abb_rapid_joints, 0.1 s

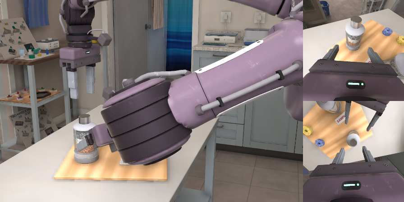R joints 108 -2 -130 40 -78 42 143, 646 -97 206, 0 0 -100, 22 97 0, 56. L joints 66 31 -97 98 -7 -36 -96, 586 -56 83, 69 -49 -53, -57 -82 0, 92. Torso joints 719. Base. Camera 183 788 463, 28 -92 -28, -96 -29 0
T_ROB_R: MoveAbsJ [108.4,-2.5,-129.7,39.7,-77.9,42.3,143.1], vmax, fine, tool0;
T_ROB_R: g_MoveTo 55.9;
T_ROB_L: MoveAbsJ [66.2,31.3,-97.1,97.8,-6.7,-36.0,-96.4], vmax, fine, tool0;
T_ROB_L: g_MoveTo 92.4;
Set_torso [719.2];
Set_base [0.0,0.0,0.0];

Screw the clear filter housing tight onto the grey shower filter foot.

Stop;
